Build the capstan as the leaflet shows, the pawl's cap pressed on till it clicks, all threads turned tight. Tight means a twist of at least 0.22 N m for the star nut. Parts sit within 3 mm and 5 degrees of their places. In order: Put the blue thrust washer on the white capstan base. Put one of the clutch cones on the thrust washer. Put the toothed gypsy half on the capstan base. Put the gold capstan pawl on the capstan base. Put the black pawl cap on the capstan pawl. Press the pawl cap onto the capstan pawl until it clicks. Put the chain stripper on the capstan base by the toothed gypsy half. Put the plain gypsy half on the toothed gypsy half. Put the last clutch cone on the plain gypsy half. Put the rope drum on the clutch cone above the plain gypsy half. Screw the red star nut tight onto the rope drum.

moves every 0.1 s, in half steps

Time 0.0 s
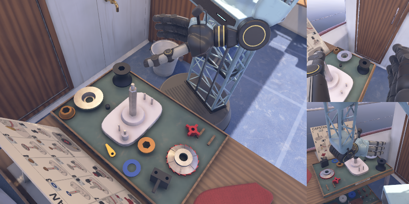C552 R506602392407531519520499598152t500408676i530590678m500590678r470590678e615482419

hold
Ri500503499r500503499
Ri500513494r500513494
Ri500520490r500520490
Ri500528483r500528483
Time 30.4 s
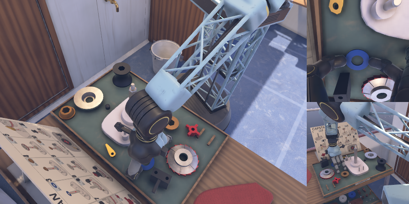C552 R500666321500600500553500585048t500463660i530613666m500534661r470612666e572528380

R499504502t500503499i500492505r500492505
R500500500i500492505r500492505
R500494500
R498490499i500492505r500492505
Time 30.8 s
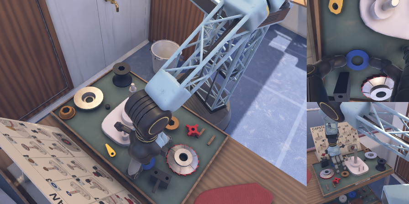C552 R500665321501600501554499584047t500463660i530607670m500533660r470607670e572528380

R498486499i500492505r500492504
R500482500
R500478500e511488505
R499480502
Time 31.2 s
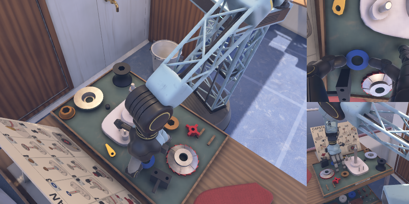C552 R500661321500600500554500584047t500463660i530601674m500533660r470600673e573526381

R500488500
hold
hold
hold
R499468502500494500500
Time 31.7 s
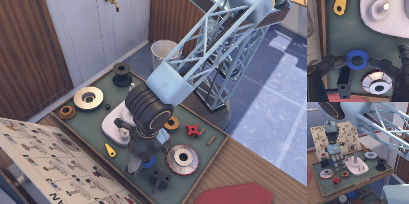C552 R500660321500600500554500584047t500463660i530601674m500533660r470600673e573525382

R499434502500486500500i500499500m500496499
R500404500500476500500
R500398500500468500500
R498398499500464500500t500504497m500495499
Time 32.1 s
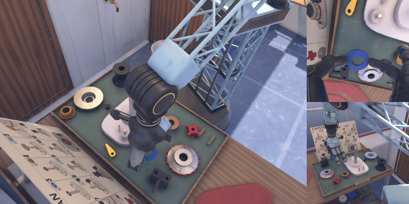C552 R500644321500600500540500592048t500463660i530599674m500534661r470600673e574515387

R499404502498462499500
R498410503498460499500
R495416507500460500500e497454532
R497422512500462500500e497456532
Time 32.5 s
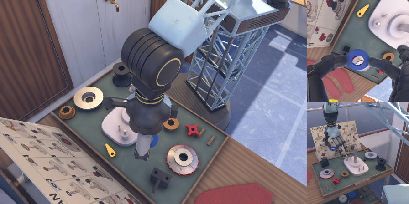C552 R499625322500600499513501599048t500463659i530599674m500534661r470600673e573503394

R494426520500462500500e495452535
R488434535498462499500e489448541
R483444549498460499500
R481464562501460498500
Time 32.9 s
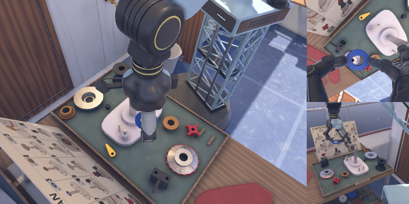C552 R497612328500600498485502599048t500463659i530599674m500534661r470600673e571492403

R477480572501462498500
R475498580500462500500
R473506586498462499500
R473514593500462500500
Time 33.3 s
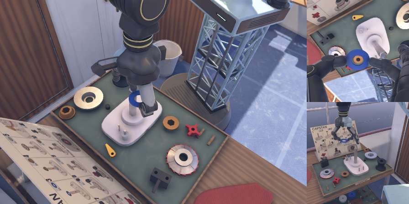C552 R492610344501600498458502591048t500463659i530599674m500534661r470600673e566483412

R470522593501464498500
R475524582501472498500
R479522566500480500500
R488512538500490500500
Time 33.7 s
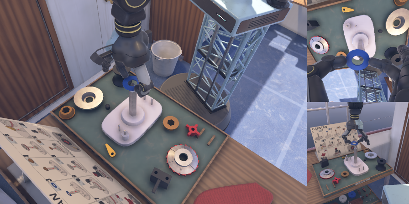C552 R487615361502600498440503580048t500463659i530599674m500534661r470600673e560478419

hold
hold
hold
R503516499503500502500
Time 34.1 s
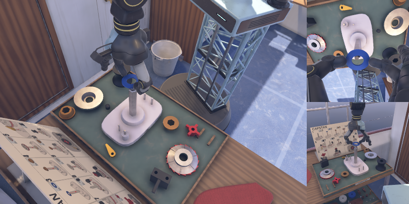C552 R487615363502600498439502579048t500463659i530599674m500534661r470600673e560478420

R503532495505500503500
R503538495
R501528498
R499520504
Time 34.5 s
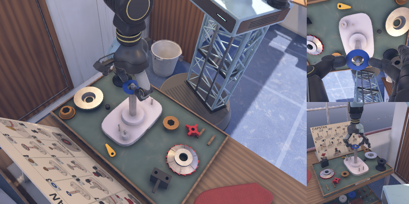C552 R487621362501600501439500579048t500463659i530599674m500534661r470600673e560481416

R499518502
R501520498
R500520500498500503500
R501516503493500510500
